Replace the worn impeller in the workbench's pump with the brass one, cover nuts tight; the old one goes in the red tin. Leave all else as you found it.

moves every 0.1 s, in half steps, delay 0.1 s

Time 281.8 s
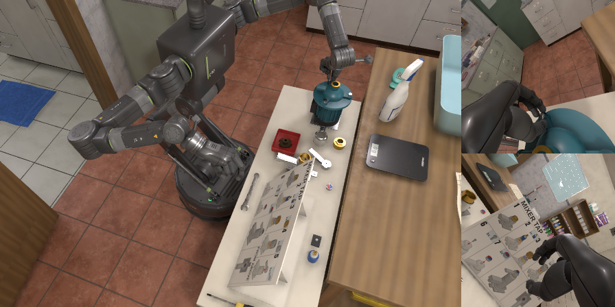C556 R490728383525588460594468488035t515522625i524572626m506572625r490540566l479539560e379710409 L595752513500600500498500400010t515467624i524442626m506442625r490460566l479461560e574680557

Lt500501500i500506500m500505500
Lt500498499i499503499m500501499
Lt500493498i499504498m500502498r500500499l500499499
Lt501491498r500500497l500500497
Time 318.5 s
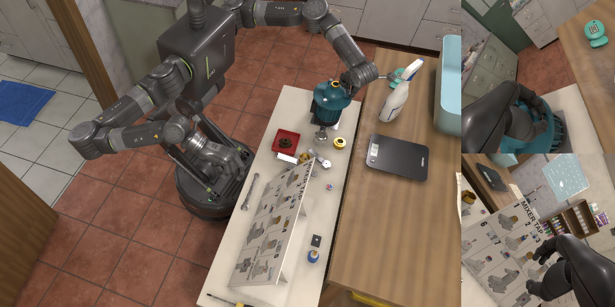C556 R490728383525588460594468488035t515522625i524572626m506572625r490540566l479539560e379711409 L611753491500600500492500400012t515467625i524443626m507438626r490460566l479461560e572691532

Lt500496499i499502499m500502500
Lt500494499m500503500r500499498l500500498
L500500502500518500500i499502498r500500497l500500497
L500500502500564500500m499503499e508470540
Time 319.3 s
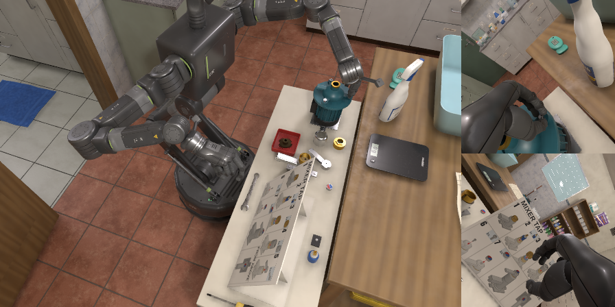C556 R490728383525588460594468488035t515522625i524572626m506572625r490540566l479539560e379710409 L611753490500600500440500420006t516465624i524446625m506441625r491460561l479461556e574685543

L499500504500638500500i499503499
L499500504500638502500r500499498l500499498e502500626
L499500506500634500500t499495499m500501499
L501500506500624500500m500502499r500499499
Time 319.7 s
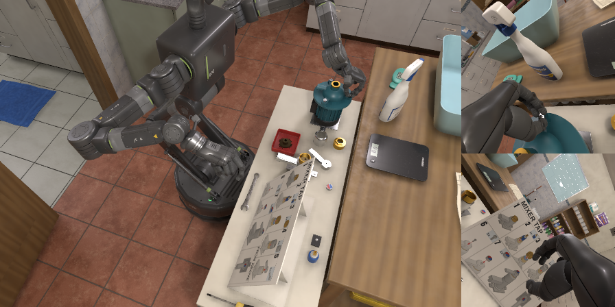C556 R490728383525588460594468488035t515522625i524572626m506572625r490540566l479539560e379711409 L610753490500600500400500496006t516464624i524446625m507441625r490459559l478459554e575682565

L501500504498612500500e493522582
L503500505498600500500
L503500505498590500500
L505502505498582500500
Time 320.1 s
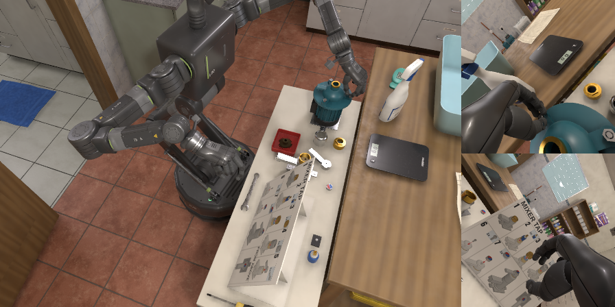C556 R490728383525588460594468488035t515522625i524572626m506572625r490540566l479539560e379711409 L610752490500600501424499565004t516463624i524446625m507442624r490458558l478459553e574685581

L506502503500580500500e507554517
L506502503500582500500e512576504
L506502503500586502500e514590490
L506502503498580502500t500496499i500502500e511580480
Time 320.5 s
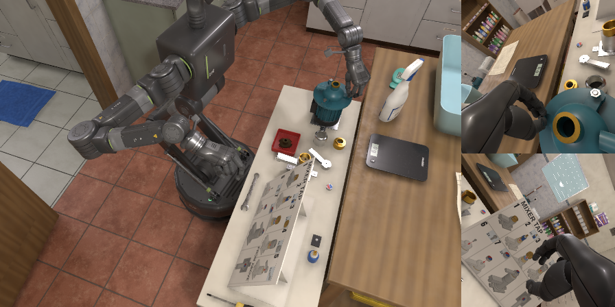C556 R490728383525588460594468488035t515522625i524572626m506572625r490540566l479539560e379711409 L610752490501600501468499595002t516462624i523447625m507442624r490458558l478459553e574694584

L504504503498558502500
L502504502500534502500
Li499502499
Lt499496499
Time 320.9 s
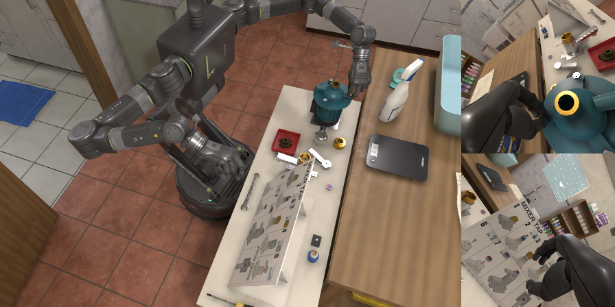C556 R490728383525588460594468488035t515522625i524572626m506572625r490540566l479539560e379710409 L610752491500600500508500600001t517461624i524448625m507443624r490458558l478459553e576704581

L502504502500500500500
hold
hold
L504500501t499498500i500501500
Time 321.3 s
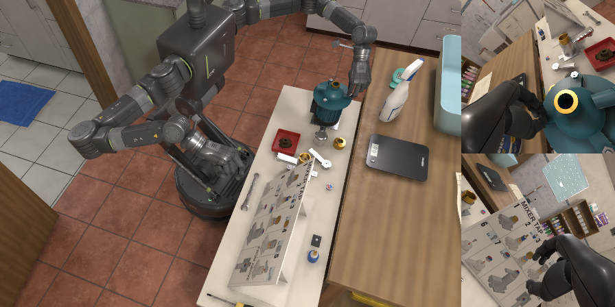C556 R490728383525588460594468488035t515522625i524572626m506572625r490540566l479539560e379710409 L610752491501600500510500599001t517461624i523448625m506442624r490458558l478459553e576704581

L504494501t500501500i500499500m500500499
L502488500m500499500
L502484502t500502500i500498500m500498501
L502472502t500504500i500494500m500495501r500500501l500500501
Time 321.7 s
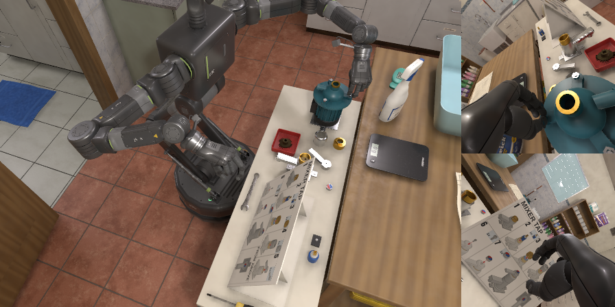C556 R490728383525588460594468488035t515522625i524572626m506572625r490540566l479539560e379711409 L610751490500600500510500600002t517462624i523448625m507442624r490458558l478459553e576704580

L502456502t499507501i500489501m500493501r500501504l501502503
L492438499500482500500t499507501i501490501m500495501r500501505
L479426495500454500500t499505500r500501505l500500502
L467438493500430500500r500501503l500500502
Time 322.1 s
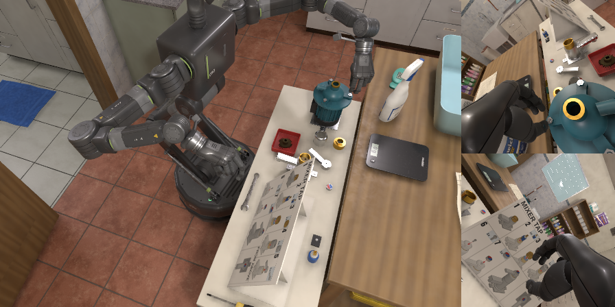C556 R490728383525588460594468488035t515522625i524572626m506572625r490540566l479539560e379710409 L610742490500600500504500600018t516469625i523437626m507435625r490459563l479461556e576701581

L459464491500418500500r500500502
L457488493500412502500l501501503e489460517
L459498491500410502500r500500501l500500502e496468499
L459498489498408500500
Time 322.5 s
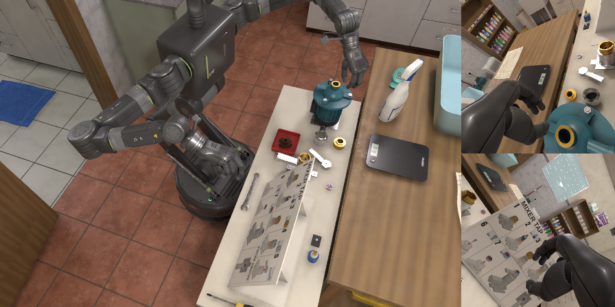C556 R490728383525588460594468488035t515522625i524572626m506572625r490540566l479539560e379711409 L602736489500600501453500588020t516471624i524436626m507435625r490460565l479461559e574693586

L457500487500404500500
L454500487500396500500
L451498488500388500500e508462398
L449498488500384500500e503460381
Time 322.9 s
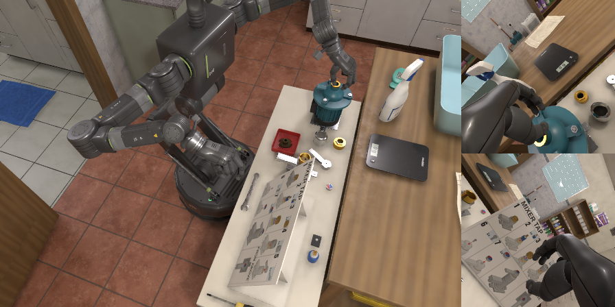C556 R490728383525588460594468488035t515522625i524572626m506572625r490540566l479539560e379710409 L594736486500600500410500543020t516471624i524436626m507435625r490460566l478461559e575688579

L451514488500392500500e499472380
L459540489500408500500e499496394
L470562495502434500500e499514417
L486570500e501520454
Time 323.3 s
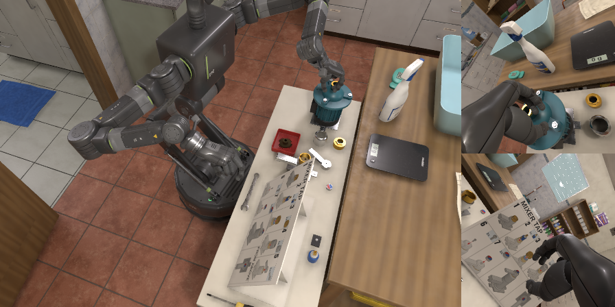C556 R490728383525588460594468488035t515522625i524572626m506572625r490540566l479539560e379711409 L585740484501600500402500479020t516471624i524436626m507435625r490460566l478461559e576683558

L498560502500488502500
L502546502
L500530502t499496501i500506500m500505500
L500514502
